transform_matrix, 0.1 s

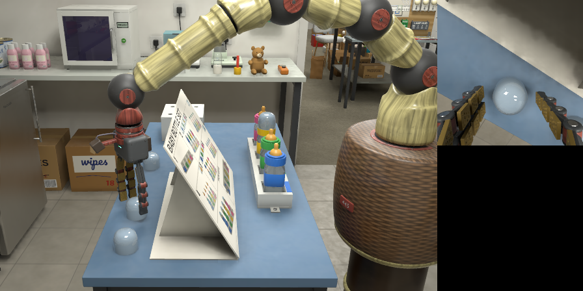R 798 -66 44, 0 0 -100, -26 97 0, 78. Base. Camera 924 867 578, -32 -86 -39, -94 35 1
matrix: -0.966 -0.260 -0.001 0.798 -0.260 0.966 0.004 -0.066 0.000 0.004 -1.000 0.044; gripper: 0.078
base: 0.000 0.000 0.000

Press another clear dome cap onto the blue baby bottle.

matrix: -0.966 -0.259 0.005 0.797 -0.259 0.966 0.005 -0.066 -0.006 0.004 -1.000 0.028; gripper: 0.040
